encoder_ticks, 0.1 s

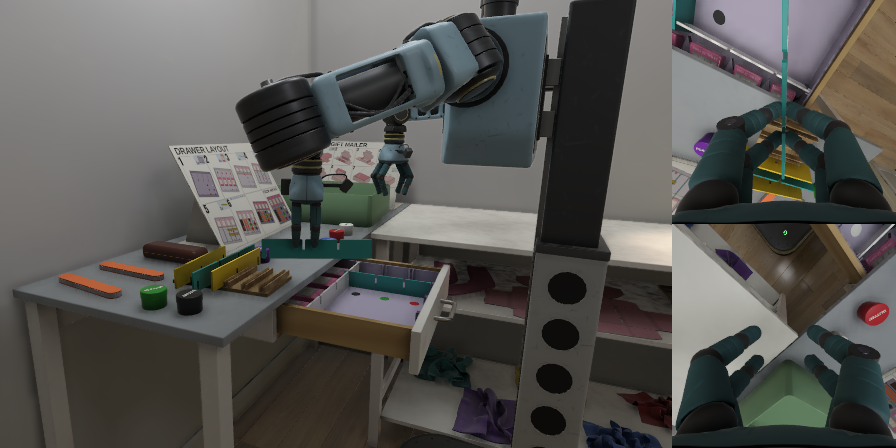R joints 61 88 -70 133 83 -84 -3, 341 -313 220, 0 0 -100, 66 75 0, 46, tips 19 -31 131, 19 32 131, -19 31 131, -19 -31 131. L joints 57 53 -74 127 66 -92 12, 362 161 170, 2 0 -100, -52 86 -1, 0, tips 19 7 130, 19 -7 131, -19 -7 131, -19 7 130. Torso joints 700. Base. Camera -50 875 384, 42 -88 -21, -90 -44 2
2739,3044,1251,3562,2988,1091,2016,46,19,-31,131,19,32,131,-19,31,131,-19,-31,131,2691,2654,1203,3492,2803,1003,2179,0,19,7,130,19,-7,131,-19,-7,131,-19,7,130,700,0,0,2048

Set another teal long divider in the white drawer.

2739,3043,1252,3562,2988,1091,2016,46,19,-31,131,19,32,131,-19,32,131,-19,-32,131,2682,2636,1126,3609,2752,999,2108,0,19,-18,114,19,30,100,-19,31,100,-19,-29,101,700,0,0,2048
